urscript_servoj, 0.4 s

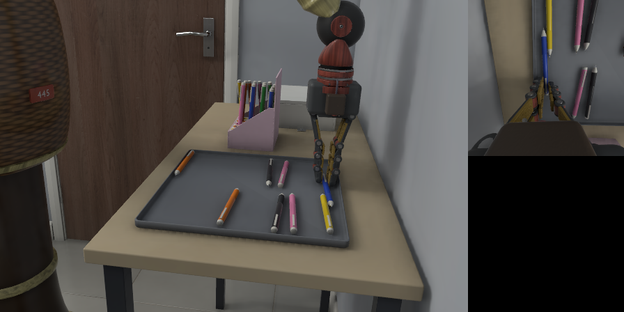R joints -13 66 20 54 0 40 85, 748 160 25, 0 -1 -100, -95 -31 0, 10. Torso joints 421. Base. Camera 893 -656 347, -36 87 -34, 92 39 2
servoj([-0.2199, 1.1549, 0.3422, 0.9443, -0.0081, 0.6969, 1.4804])
rq_move(236)
set_torso([0.421])
set_base([0.000, 0.000, 0.0000])

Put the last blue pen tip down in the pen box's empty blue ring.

servoj([-0.2202, 1.1351, 0.3458, 0.9592, -0.0080, 0.6977, 1.4806])
rq_move(255)
set_base([0.000, 0.000, 0.0001])
